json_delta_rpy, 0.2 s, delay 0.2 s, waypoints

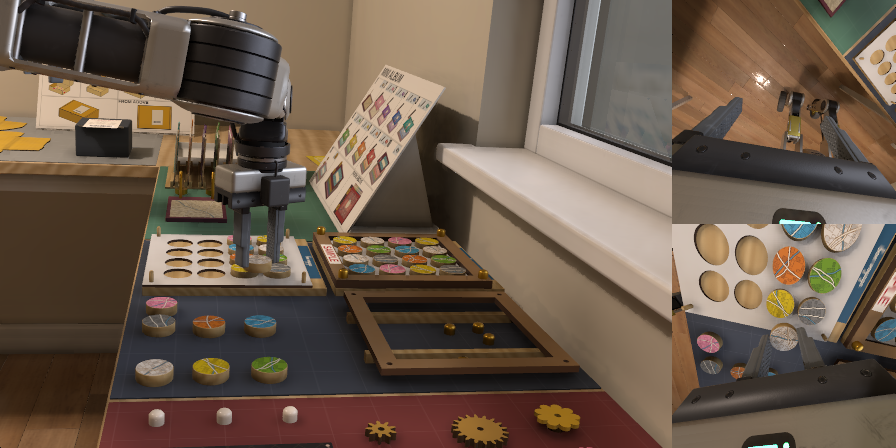R 452 -206 56, -1 0 -100, 100 -3 -1, 36. L 324 240 249, 0 0 -100, 0 -100 0, 110. Base. Camera -91 -1027 384, 61 74 -27, 78 -62 7

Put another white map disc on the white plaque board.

{"right": {"position": {"x": 16.4, "y": 101.6, "z": 0.0}, "rotation": {"roll": 0.1, "pitch": -0.6, "yaw": -41.0}, "grip": 0.00}, "left": {"position": {"x": 0.0, "y": -0.1, "z": -0.1}}, "base": {"forward": -0.1, "left": 0.1, "turn_left": 0.0}}
